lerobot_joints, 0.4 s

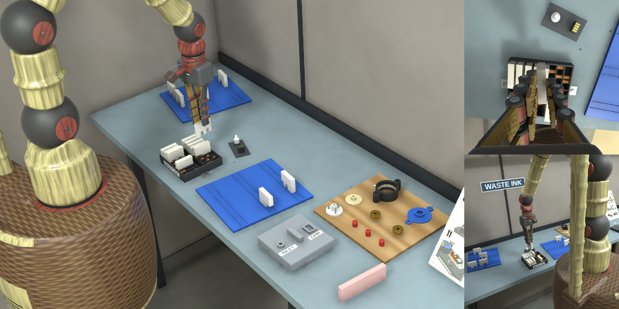R joints 0 2 37 107 1 33 3, 481 7 132, 1 1 -100, -6 -100 -1, 11. Torso joints 250. Base. Camera -620 -1279 1171, 56 60 -57, 68 -73 -9
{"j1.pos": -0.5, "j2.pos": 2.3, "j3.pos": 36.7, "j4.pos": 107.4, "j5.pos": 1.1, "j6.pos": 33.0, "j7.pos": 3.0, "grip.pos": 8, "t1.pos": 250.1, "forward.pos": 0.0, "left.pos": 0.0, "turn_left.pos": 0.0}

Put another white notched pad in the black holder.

{"j1.pos": 2.0, "j2.pos": 1.4, "j3.pos": 38.4, "j4.pos": 109.9, "j5.pos": 0.9, "j6.pos": 29.7, "j7.pos": 9.2, "grip.pos": 5, "t1.pos": 250.1, "forward.pos": -0.1, "left.pos": 0.0, "turn_left.pos": 0.0}
